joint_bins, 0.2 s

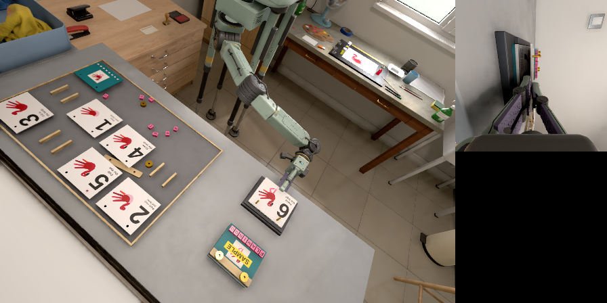R joints -46 94 -115 62 30 -102 22, 641 616 827, 99 -2 -15, 15 0 99, 1. Torso joints 548. Base. Camera 1180 486 1554, -58 -14 -80, -56 79 26

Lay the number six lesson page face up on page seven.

128 128 128 128 128 128 128 35 128 128 128 128
